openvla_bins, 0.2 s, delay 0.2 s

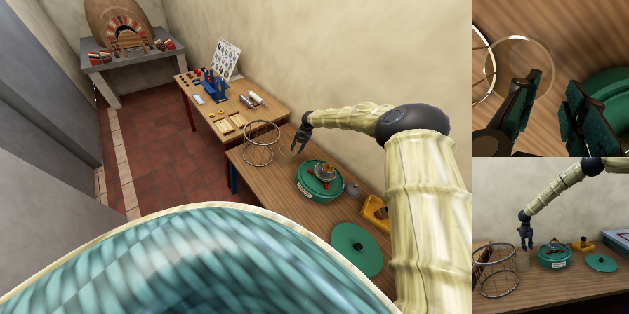R 390 -57 1004, 0 61 79, 85 42 -32, 34. Base. Camera 1622, 0 -61 -80

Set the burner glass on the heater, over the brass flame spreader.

128 135 138 128 128 128 70 128 128 128
